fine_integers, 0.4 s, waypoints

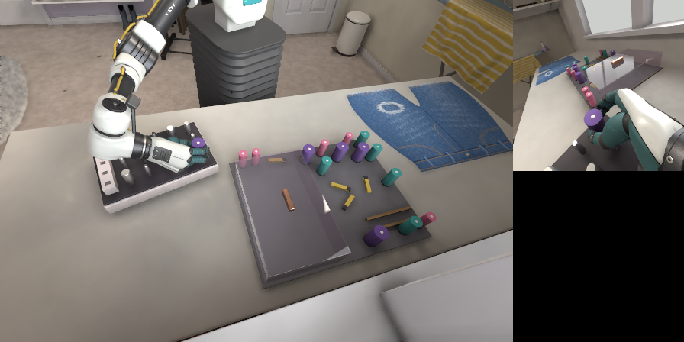R 460 -441 94, -29 74 -61, 93 37 1, 34, tips 15 23 124, 24 71 125, 6 72 125, -10 43 56, -22 42 50. Base. Camera 895 -596 621, -43 39 -82, 58 81 8
46025,-44076,9444,-12921,-19136,-6439,3379,1515,2273,12435,2368,7137,12537,630,7166,12526,-1016,4329,5584,-2170,4156,5049,0,0,0

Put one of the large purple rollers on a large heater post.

46015,-44081,10308,-12920,-19135,-6435,4361,1465,1831,12337,2336,7562,12504,633,7596,12491,-1016,4179,5984,-2170,4106,5299,8,19,0
